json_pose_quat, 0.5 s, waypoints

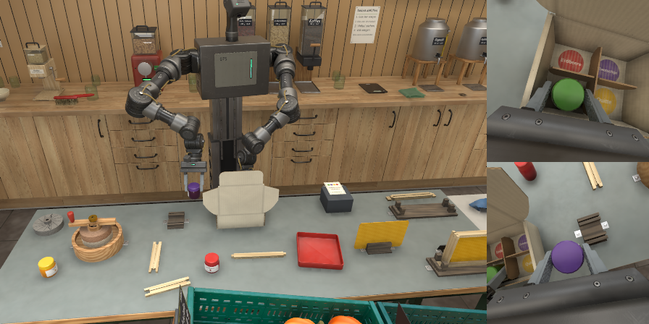R 536 -294 992, 48 -13 -87, -26 -97 0, 55. L 586 -57 905, 53 -8 -85, -16 -99 0, 62. Base. Camera 1848 -440 1910, -83 23 -51, 26 96 1
{"right": {"position": [0.536, -0.294, 0.992], "rotation": [0.033, 0.958, -0.127, 0.256], "gripper": 0.055}, "left": {"position": [0.586, -0.057, 0.905], "rotation": [0.022, 0.958, -0.075, 0.276], "gripper": 0.062}, "base": [0.000, 0.000, 0.000]}

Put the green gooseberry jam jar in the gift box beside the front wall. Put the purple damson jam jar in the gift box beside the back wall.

{"right": {"position": [0.564, -0.260, 1.002], "rotation": [0.030, 0.959, -0.115, 0.256], "gripper": 0.046}, "left": {"position": [0.586, -0.055, 0.939]}}
